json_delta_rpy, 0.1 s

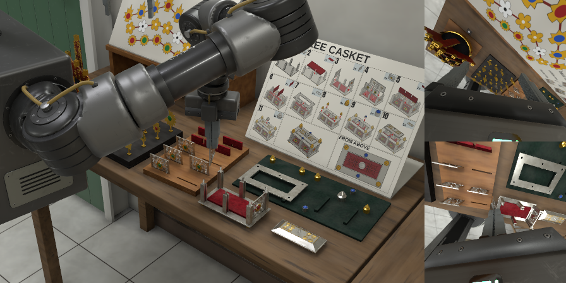R 451 -147 131, 1 0 -100, 64 -77 0, 1. L 535 318 288, 0 0 -100, 64 -77 0, 110. Base. Camera -223 -975 788, 54 66 -52, 78 -63 1

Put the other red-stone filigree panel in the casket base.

{"right": {"position": {"x": -4.7, "y": -6.5, "z": 0.1}, "rotation": {"roll": 0.3, "pitch": 0.2, "yaw": -5.3}, "grip": 0.00}}
